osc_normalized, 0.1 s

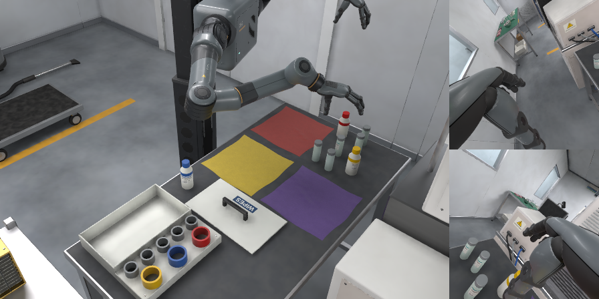R 566 -178 226, 33 11 -94, 92 16 35, 96, tips 17 -13 122, 29 106 123, 6 107 125, -18 107 121. L 478 267 359, -1 -1 -100, -100 0 1, 96, tips 17 13 122, 29 -106 123, 6 -107 125, -18 -107 121. Base. Camera 700 -1469 1039, -32 71 -63, 91 41 0

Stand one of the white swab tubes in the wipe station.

[-0.054, -0.030, -0.057, -0.018, 0.100, -0.055, -1.00, 0.000, 0.000, 0.000, 0.000, 0.000, 0.000, 0.000, 0.000, 0.000, 0.000, 0.000, 0.000, 0.000, 0.000, 0.000, 0.000, 0.000, 0.000, -1.00, 0.000, 0.000, 0.000, 0.000, 0.000, 0.000, 0.000, 0.000, 0.000, 0.000, 0.000, 0.000, 0.000, 0.000, 0.000]
